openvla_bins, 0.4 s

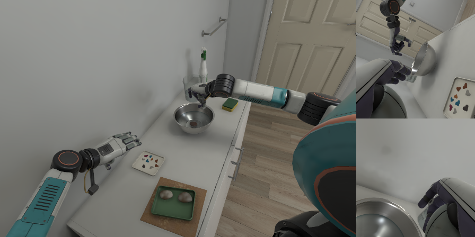R 80 -78 888, -10 58 81, -56 -70 43, 32, tips 15 13 109, 15 82 110, 6 36 87, -9 32 78, -18 33 70. L -201 137 694, 7 32 95, -76 64 -16, 93, tips 15 24 116, 21 -117 111, 4 -118 115, -13 -119 111, -29 -113 89. Camera 688, -7 -77 -64

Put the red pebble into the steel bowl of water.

129 121 117 140 122 134 87 128 128 128 128 128 128 128 128 128 128 128 128 128 128 128 128 128 128 128 128 128 255 128 128 128 128 128 128 128 128 128 128 128 128 128 128 128
